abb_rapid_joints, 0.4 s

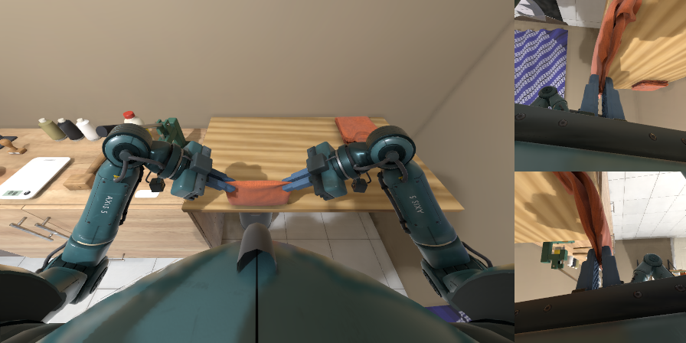R joints 23 32 -19 132 -105 90 -36, 360 -76 941, 13 71 -69, -98 0 -18, 7. L joints 24 28 -19 132 -109 95 -35, 357 67 944, 13 -70 -70, 98 0 18, 7. Torso joints 353. Base. Head 0 49. Camera 108 0 1278, 66 0 -75, 0 -100 0
T_ROB_R: MoveAbsJ [23.1,32.3,-19.1,131.7,-105.3,90.0,-36.3], vmax, fine, tool0;
T_ROB_R: g_MoveTo 6.9;
T_ROB_L: MoveAbsJ [23.8,27.5,-18.9,132.4,-108.5,95.1,-34.9], vmax, fine, tool0;
T_ROB_L: g_MoveTo 6.9;
Set_torso [352.7];
Set_base [0.0,0.0,0.0];
Set_head [-0.1,48.7];

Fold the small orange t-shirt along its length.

T_ROB_R: MoveAbsJ [29.3,31.1,-19.0,129.8,-100.0,94.6,-30.0], vmax, fine, tool0;
T_ROB_R: g_MoveTo 4.6;
T_ROB_L: MoveAbsJ [30.7,28.3,-20.0,130.2,-101.9,97.4,-28.1], vmax, fine, tool0;
T_ROB_L: g_MoveTo 5.2;
Set_base [0.2,0.0,0.0];
